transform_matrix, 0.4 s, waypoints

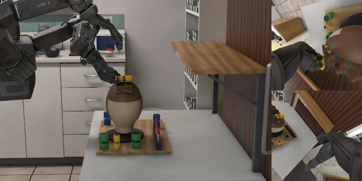R 342 -454 455, 0 0 -100, 100 0 0, 81, tips 13 -10 103, 18 89 104, 3 90 105, -11 90 102, -24 88 86. L 454 -187 289, 92 3 -39, 21 79 57, 12, tips 13 -22 104, 13 -55 105, 5 -38 55, -8 -35 49, -18 -35 44. Camera 17 -1945 661, 27 93 -23, 96 -28 0
right matrix: 0.000 1.000 -0.002 0.342 1.000 0.000 0.002 -0.454 0.002 -0.002 -1.000 0.455; gripper: 0.081; thumb: 0.013 -0.010 0.103; index: 0.018 0.089 0.104; middle: 0.003 0.090 0.105; ring: -0.011 0.090 0.102; little: -0.024 0.088 0.086
left matrix: -0.327 0.213 0.921 0.454 0.606 0.795 0.032 -0.187 -0.725 0.569 -0.389 0.289; gripper: 0.012; thumb: 0.013 -0.022 0.104; index: 0.013 -0.055 0.105; middle: 0.005 -0.038 0.055; ring: -0.008 -0.035 0.049; little: -0.018 -0.035 0.044

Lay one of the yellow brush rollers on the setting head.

right matrix: 0.000 1.000 -0.002 0.342 1.000 0.000 0.003 -0.454 0.003 -0.002 -1.000 0.455
left matrix: -0.351 0.220 0.910 0.454 0.609 0.792 0.043 -0.180 -0.711 0.570 -0.412 0.275; gripper: 0.000; thumb: 0.013 -0.028 0.103; index: 0.013 -0.050 0.104
